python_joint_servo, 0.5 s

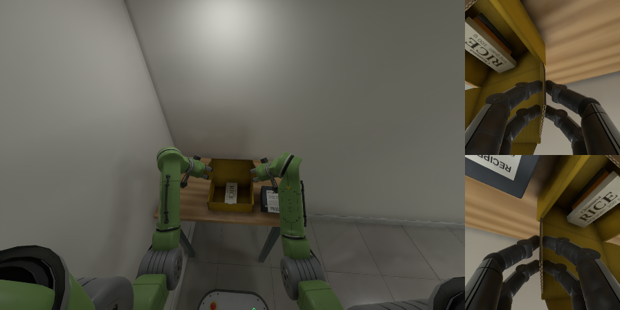R joints -7 -4 43 93 152 120 33, 582 -79 1035, 52 28 -81, -48 88 -1, 0, tips 18 -8 147, 18 6 146, -18 5 147, -18 -9 146. L joints 5 -10 53 86 60 -120 -76, 583 159 1036, 52 -28 -81, 48 88 1, 0, tips 19 7 147, 18 -6 147, -18 -8 147, -18 6 146. Torso joints 754. Base. Camera 115 5 1604, 72 4 -70, 6 -100 0
right.servo_j([-0.128, -0.072, 0.743, 1.627, 2.645, 2.093, 0.573])
right.gripper.move(0.000)
right.move_thumb(0.018, -0.008, 0.147)
right.move_index(0.018, 0.006, 0.146)
right.move_middle(-0.018, 0.005, 0.147)
right.move_ring(-0.018, -0.009, 0.146)
left.servo_j([0.083, -0.178, 0.933, 1.495, 1.039, -2.087, -1.318])
left.gripper.move(0.000)
left.move_thumb(0.019, 0.007, 0.147)
left.move_index(0.018, -0.006, 0.147)
left.move_middle(-0.018, -0.008, 0.147)
left.move_ring(-0.018, 0.006, 0.146)
torso.move(0.754)
base.move(0.000, 0.000, 0.000)

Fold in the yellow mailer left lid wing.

right.servo_j([-0.370, -0.150, 0.677, 1.760, 2.319, 1.933, 1.159])
right.move_thumb(0.018, 0.004, 0.141)
right.move_index(0.018, -0.007, 0.139)
right.move_middle(-0.018, -0.015, 0.135)
right.move_ring(-0.018, 0.003, 0.141)
left.servo_j([-0.141, -0.337, 0.881, 1.703, 0.532, -1.835, -0.950])
left.move_thumb(0.019, -0.006, 0.140)
left.move_index(0.018, 0.010, 0.139)
left.move_middle(-0.018, 0.010, 0.138)
left.move_ring(-0.018, -0.007, 0.139)
